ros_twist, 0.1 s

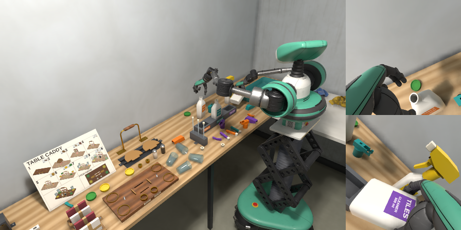R 539 -248 130, 1 -7 -100, 100 9 1, 77, tips 15 1 125, 24 92 125, 7 93 125, -10 42 56, -22 41 51. L 681 80 225, 0 0 -100, -98 -21 0, 59, tips 15 -10 124, 23 -83 126, 6 -83 126, -10 -41 65, -21 -39 59. Base. Camera -483 1370 1100, 65 -55 -52, -68 -73 -7

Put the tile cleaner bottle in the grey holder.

right_twist: {linear: {x: -0.006, y: 0.052, z: 0.066}, angular: {x: -0.47, y: -0.09, z: 0.51}}
right_gripper: {position: 0.062}
right_thumb: {thumb_x: 0.000, thumb_y: 0.000, thumb_z: 0.000}
right_index: {index_x: 0.000, index_y: 0.000, index_z: 0.000}
right_middle: {middle_x: 0.000, middle_y: 0.000, middle_z: 0.000}
right_ring: {ring_x: 0.000, ring_y: 0.000, ring_z: 0.000}
right_little: {little_x: 0.000, little_y: 0.000, little_z: 0.000}
left_twist: {linear: {x: 0.000, y: 0.000, z: 0.000}, angular: {x: 0.00, y: 0.00, z: 0.00}}
left_gripper: {position: 0.058}
left_thumb: {thumb_x: 0.000, thumb_y: 0.000, thumb_z: 0.000}
left_index: {index_x: 0.000, index_y: 0.000, index_z: 0.000}
left_middle: {middle_x: 0.000, middle_y: 0.000, middle_z: 0.000}
left_ring: {ring_x: 0.000, ring_y: 0.000, ring_z: 0.000}
left_little: {little_x: 0.000, little_y: 0.000, little_z: 0.000}
cmd_vel: {linear: {x: 0.000, y: 0.000}, angular: {z: 0.00}}
